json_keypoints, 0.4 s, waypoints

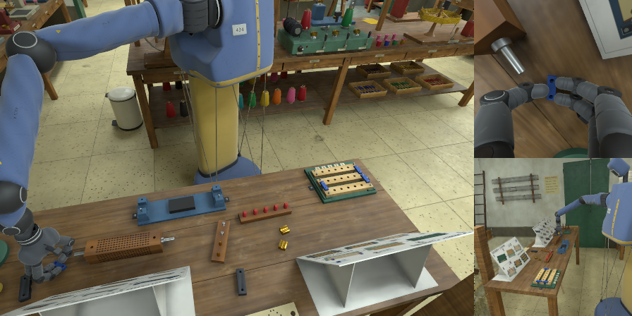R 441 -1016 9, 1 0 -100, 51 -86 1, 9, tips 0 -18 159, 15 13 160, -15 13 160. Base. Camera 1098 -800 880, -57 45 -68, 60 80 2
{"arm": {"points": [439.7, -1015.7, 128.5, 433.3, -1003.8, 8.4, 447.9, -1028.6, 8.6], "thumb": [0.0, -18.4, 158.9], "index": [15.2, 12.6, 160.4], "middle": [-15.2, 12.9, 160.0]}, "base": [0.0, 0.0, 0.000]}

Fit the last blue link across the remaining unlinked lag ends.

{"arm": {"points": [439.4, -1015.3, 144.9, 435.2, -1007.3, 24.8, 445.3, -1024.5, 25.0], "thumb": [0.0, -12.4, 155.9], "index": [15.2, 8.5, 158.1], "middle": [-15.2, 8.9, 157.9]}}
